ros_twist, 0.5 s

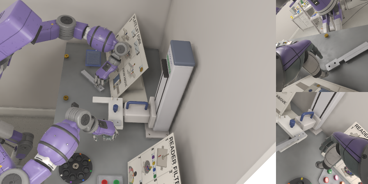R 539 -165 963, 0 0 -100, 97 26 0, 40, tips 15 19 124, 24 74 125, 6 74 125, -10 40 66. L 526 229 859, 1 0 -100, 74 67 0, 28, tips 15 -17 124, 15 -77 125, 6 -43 73, -10 -41 65. Base. Camera 503 -811 2026, 14 64 -76, 99 -5 14

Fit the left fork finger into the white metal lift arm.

right_twist: {linear: {x: 0.000, y: 0.000, z: 0.000}, angular: {x: 0.00, y: 0.00, z: 0.00}}
right_gripper: {position: 0.040}
right_thumb: {thumb_x: 0.000, thumb_y: 0.000, thumb_z: 0.000}
right_index: {index_x: 0.000, index_y: 0.000, index_z: 0.000}
right_middle: {middle_x: 0.000, middle_y: 0.000, middle_z: 0.000}
right_ring: {ring_x: 0.000, ring_y: 0.000, ring_z: 0.000}
left_twist: {linear: {x: -0.001, y: 0.000, z: -0.045}, angular: {x: 0.01, y: 0.02, z: 0.02}}
left_gripper: {position: 0.027}
left_thumb: {thumb_x: 0.000, thumb_y: -0.004, thumb_z: -0.001}
left_index: {index_x: 0.000, index_y: 0.002, index_z: -0.001}
left_middle: {middle_x: 0.000, middle_y: 0.000, middle_z: 0.000}
left_ring: {ring_x: 0.000, ring_y: 0.001, ring_z: -0.002}
cmd_vel: {linear: {x: 0.000, y: 0.000}, angular: {z: 0.000}}
